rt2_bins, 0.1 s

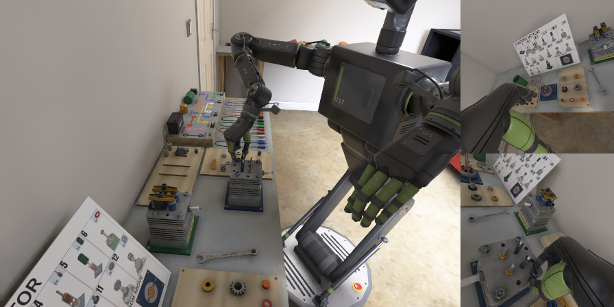R 423 -123 131, -2 17 -99, 99 15 1, 6, tips 15 32 124, 16 63 125, 6 44 64, -10 42 57, -22 41 52. L 405 343 339, 0 0 -100, -100 0 0, 96, tips 15 12 123, 21 -106 124, 4 -106 125, -13 -107 122, -28 -104 102. Base. Camera 780 530 652, -36 -74 -56, -90 43 2

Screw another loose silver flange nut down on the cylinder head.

0 129 128 128 129 127 150 239 128 128 128 128 128 128 128 128 127 128 128 129 128 128 130 128 128 128 128 128 128 0 128 128 128 128 128 128 128 128 128 128 128 128 128 128 128 128 128 128
